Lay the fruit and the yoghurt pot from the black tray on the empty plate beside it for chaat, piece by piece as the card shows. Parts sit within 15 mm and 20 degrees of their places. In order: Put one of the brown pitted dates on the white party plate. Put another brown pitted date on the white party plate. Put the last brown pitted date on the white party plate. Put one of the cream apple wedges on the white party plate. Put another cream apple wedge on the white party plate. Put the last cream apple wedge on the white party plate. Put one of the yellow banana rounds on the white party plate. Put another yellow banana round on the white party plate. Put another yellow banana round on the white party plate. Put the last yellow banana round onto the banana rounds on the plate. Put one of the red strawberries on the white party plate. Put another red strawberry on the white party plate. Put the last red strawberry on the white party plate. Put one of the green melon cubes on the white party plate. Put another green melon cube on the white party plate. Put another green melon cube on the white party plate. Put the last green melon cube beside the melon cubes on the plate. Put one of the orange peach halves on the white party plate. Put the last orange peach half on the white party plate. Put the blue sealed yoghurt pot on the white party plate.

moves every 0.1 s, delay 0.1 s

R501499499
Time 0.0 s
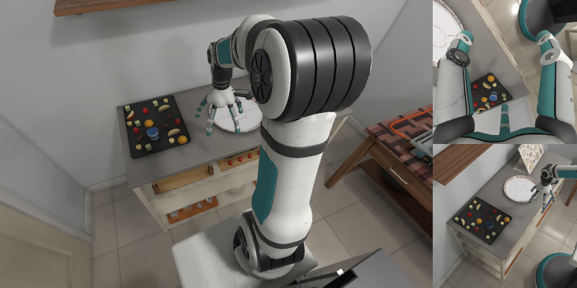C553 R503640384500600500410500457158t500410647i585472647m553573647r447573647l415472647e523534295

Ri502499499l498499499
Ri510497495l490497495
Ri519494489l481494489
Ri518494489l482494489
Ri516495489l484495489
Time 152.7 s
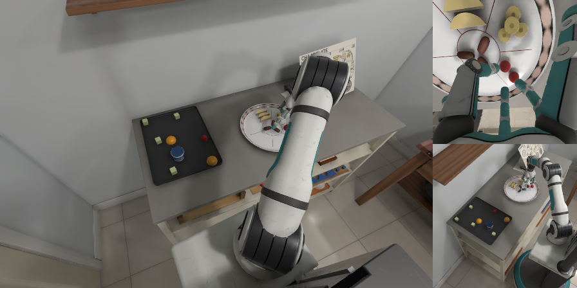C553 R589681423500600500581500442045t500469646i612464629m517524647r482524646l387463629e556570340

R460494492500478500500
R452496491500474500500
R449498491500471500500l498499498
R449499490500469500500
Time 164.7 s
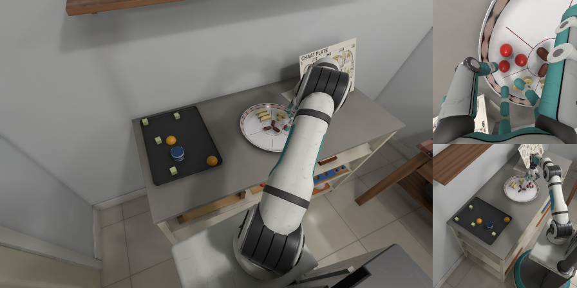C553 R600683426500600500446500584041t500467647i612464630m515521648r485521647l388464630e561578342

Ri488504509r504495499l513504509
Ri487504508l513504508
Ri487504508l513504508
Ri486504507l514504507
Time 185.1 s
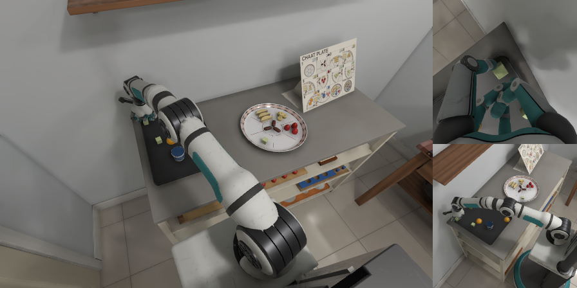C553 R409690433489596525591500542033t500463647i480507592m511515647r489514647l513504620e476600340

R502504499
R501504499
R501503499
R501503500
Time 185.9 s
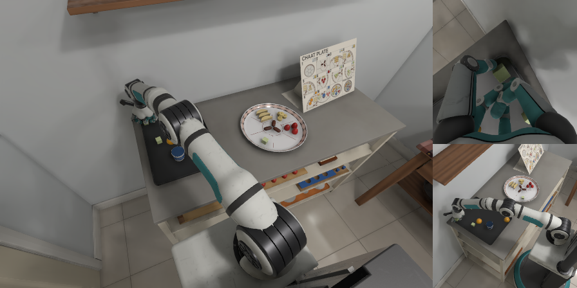C553 R409694433489596525591500542033t500463647i480507592m511515647r489514647l513504620e476602341

Rt500495500
Rt500494499
Rt500502501m496495500r504495500
Rt500509503
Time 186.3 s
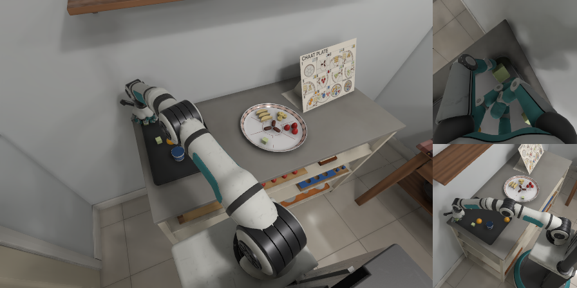C553 R409694433488596525591500542034t500461646i480507592m511515647r489514647l513504620e476602341

Rt500510502
Rm497496500r503497500
hold
hold
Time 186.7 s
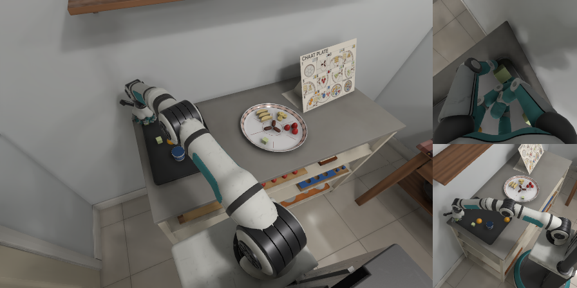C553 R409694433488596525591500542024t500465649i480507592m507510647r493510647l513504620e476602341

Rr501499499
Rm499499499
hold
hold
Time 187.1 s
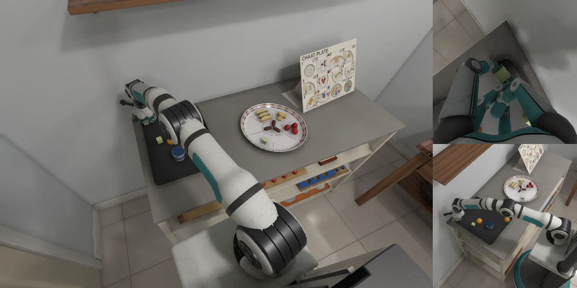C553 R409694433488596525591500542022t500465649i480507592m507509647r493508647l513504620e476602341

hold
Rt500488499m498498500r502498500
Rt500489499
Rt500490499m498498499
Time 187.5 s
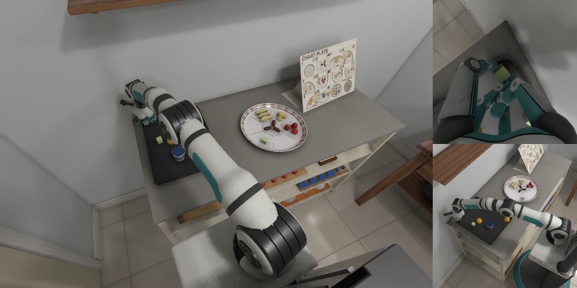C553 R409694433488596525591500542024t500462648i480507592m507508648r493508647l513504620e476602341

hold
hold
R501498499
Rr502500499
hold
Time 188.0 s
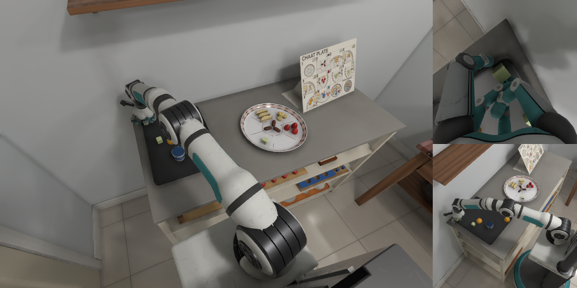C553 R409695433489596525591500542027t500455648i480507592m507507647r493507647l513504620e476603341

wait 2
Rt500512499m502506501r498506501
Rt500511499
Rm503506501r497506501
Rt500506498m503505500r497505500
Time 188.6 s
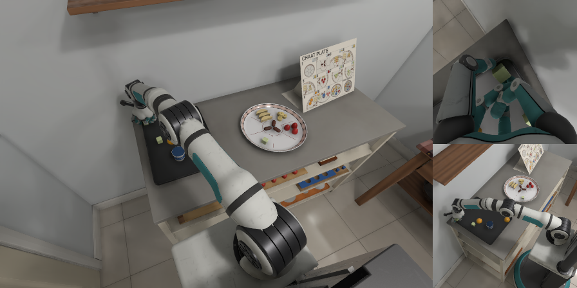C553 R409695433489596525591500542026t500462647i480507592m508510648r492510648l513504620e476603341

Rt500507498m503504500r497504500
Rt500508497m501502499r499502499
Rt500509496
hold
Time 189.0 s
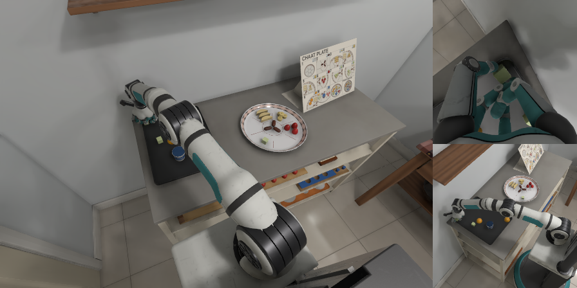C553 R409695433489596525591500542030t500468646i480507592m511515647r489515647l513504620e476603341

Rt500502498
Rt500496501
Rt500491503
Rt500491504
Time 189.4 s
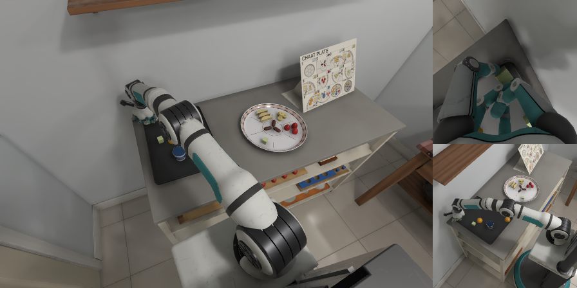C553 R409695433489596525591500542028t500470644i480507592m510515647r490515647l513504620e476603341

R501497499t500496502
R501491499t500500501
R501483499t500502500
R501476499
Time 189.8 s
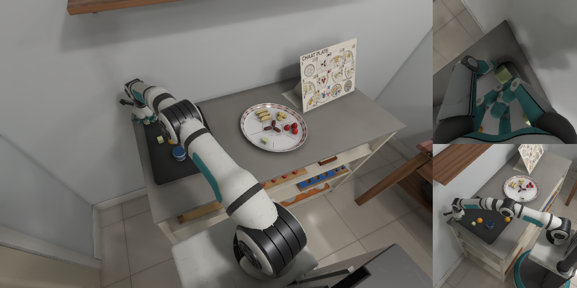C553 R409692433489596525591500542032t500464647i480507592m510515647r490515647l513504620e476602340

R502473499
R502479499
R502487500
R501493500
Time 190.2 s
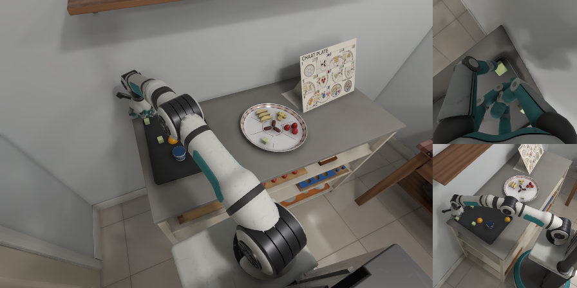C553 R409683433489596525591500542032t500465647i480507592m510515647r490515647l513504620e477596339

hold
hold
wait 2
R502504500500499500500
R503510501500498500500
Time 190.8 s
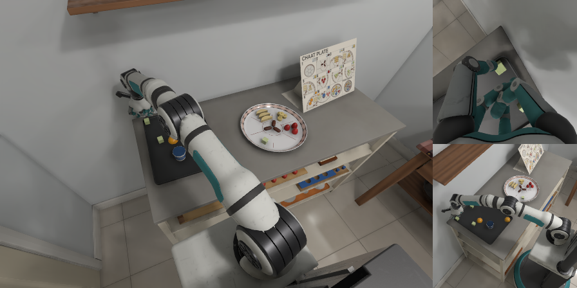C553 R409682433489596525591500542032t500465647i480507592m510515647r490515647l513504620e477596339

R503514501
R503515500500499500500
R502512500
R501507500
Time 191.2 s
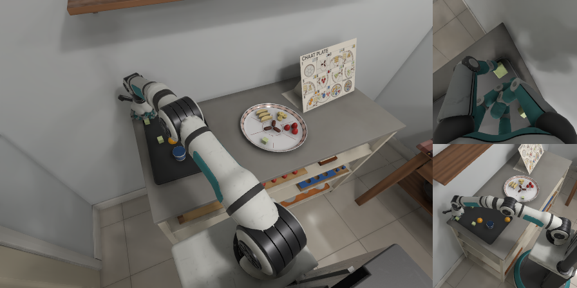C553 R409688434489596525590499544032t500465647i480507592m510515647r490515647l513504620e477599340

hold
hold
R502498499
hold
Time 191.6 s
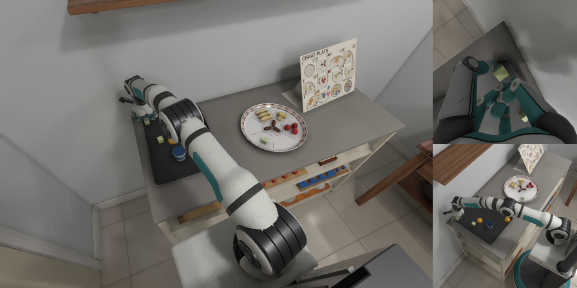C553 R409690434489596525590499544032t500465647i480507592m510515647r490515647l513504620e476601341

R502499499
R501501499
R501503499
R502504499
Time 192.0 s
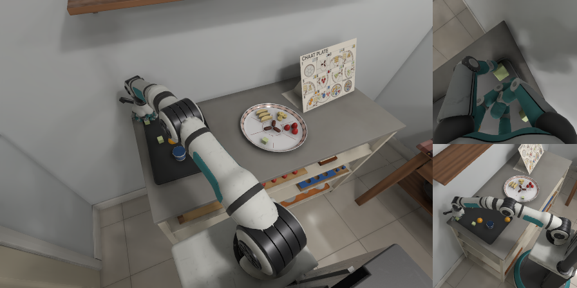C553 R409691434488596525590499544032t500465647i480507592m510515647r490515647l513504620e476601341

R502503500
R501503500
R501504499
R502505498
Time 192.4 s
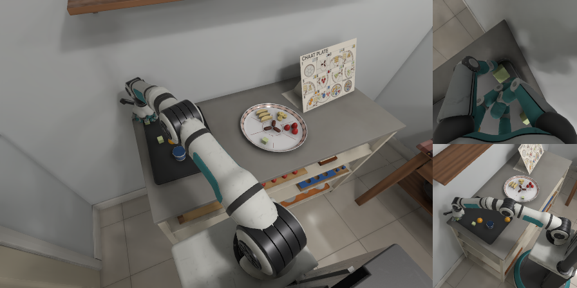C553 R409693434488596525590499544032t500465647i480507592m510515647r490515647l513504620e476603341

R502504499
hold
hold
Rt500502499
